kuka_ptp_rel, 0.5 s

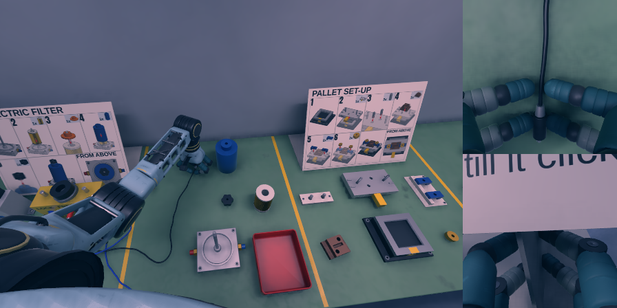R joints -51 11 65 123 150 47 18, 104 -748 308, 7 -100 -2, -85 -5 -52, 0, tips 19 -9 130, 19 4 131, -19 7 131, -19 -5 131. L joints 30 17 -19 63 25 -93 -80, 512 276 -7, -7 0 -100, -4 100 0, 7, tips 19 11 109, 19 -12 109, -19 -13 108, -19 13 108. Torso joints 850. Base. Camera 123 18 663, 59 17 -79, 28 -96 0

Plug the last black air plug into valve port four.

L: PTP_REL {A1 -0.03, A2 0.01, A3 0.00, A4 0.05, A5 0.00, A6 -0.02, A7 0.01}
L: GRIP(0.0)
L: SET_thumb({thumb_x 0.0, thumb_y -7.7, thumb_z 0.2})
L: SET_index({index_x 0.0, index_y 7.0, index_z 0.2})
L: SET_middle({middle_x 0.0, middle_y -4.6, middle_z 0.1})
L: SET_ring({ring_x 0.0, ring_y 4.6, ring_z 0.1})
